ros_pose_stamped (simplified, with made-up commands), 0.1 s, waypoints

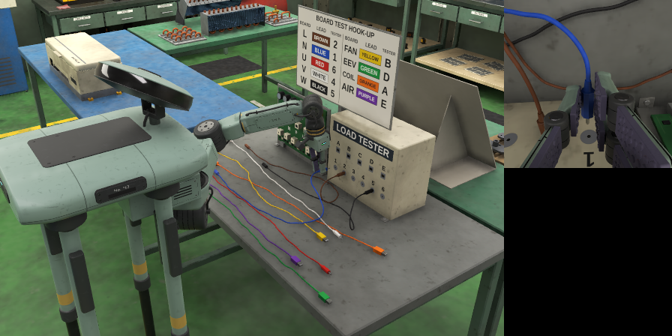R 795 82 945, 18 -2 -98, 8 100 0, 12. Base. Camera -327 -1225 1900, 47 74 -49, 84 -54 -2
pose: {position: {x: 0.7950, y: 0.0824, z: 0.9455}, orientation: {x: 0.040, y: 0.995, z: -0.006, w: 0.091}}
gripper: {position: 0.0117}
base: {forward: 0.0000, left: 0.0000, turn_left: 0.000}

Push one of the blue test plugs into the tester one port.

pose: {position: {x: 0.8074, y: 0.0786, z: 0.9398}, orientation: {x: 0.005, y: 0.995, z: -0.002, w: 0.095}}
gripper: {position: 0.0007}
base: {forward: 0.0003, left: -0.0004, turn_left: 0.000}
